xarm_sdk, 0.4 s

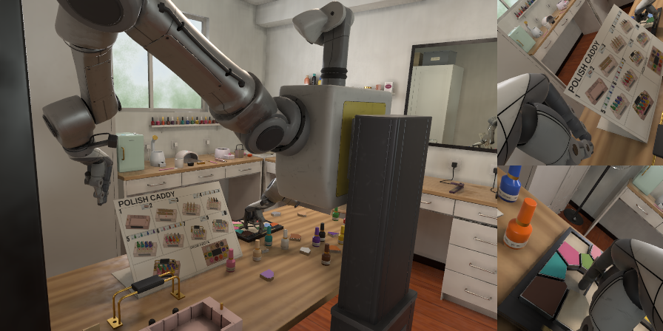R 540 -238 30, 2 1 -100, 100 6 2, 38, tips 12 13 134, 16 86 136, 7 47 79, -11 44 70. L 405 453 330, 2 -2 -100, -75 66 -3, 0, tips 17 -41 133, 20 -54 135, 7 -47 74, -11 -44 65. Base. Camera -406 760 579, 69 -70 -19, -71 -71 3
right.set_servo_cartesian([540.2, -237.9, 29.9, 179.0, -0.3, 93.4])
right.set_gripper_position(310)
right.move_thumb(12.4, 12.7, 133.8)
right.move_index(16.3, 86.4, 135.7)
right.move_middle(6.6, 47.1, 78.9)
right.move_ring(-10.9, 43.7, 70.1)
left.set_servo_cartesian([405.2, 452.7, 330.1, -178.4, 0.1, -131.4])
left.set_gripper_position(0)
left.move_thumb(17.0, -41.0, 133.3)
left.move_index(19.7, -53.8, 135.2)
left.move_middle(7.2, -47.5, 74.0)
left.move_ring(-10.7, -44.1, 65.5)
base.move(0.0, 0.0, 0.0)

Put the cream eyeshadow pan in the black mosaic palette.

right.set_servo_cartesian([539.3, -239.1, 48.6, 178.7, -0.3, 95.4])
right.set_gripper_position(326)
right.move_thumb(12.0, 11.3, 133.9)
right.move_index(16.3, 84.8, 135.7)
right.move_middle(6.6, 47.1, 80.3)
right.move_ring(-10.7, 43.7, 71.4)
left.set_servo_cartesian([405.4, 452.4, 330.2, -178.4, 0.1, -131.4])
left.move_thumb(18.0, -44.7, 132.5)
left.move_index(19.4, -56.5, 135.1)
left.move_ring(-10.7, -44.1, 65.4)
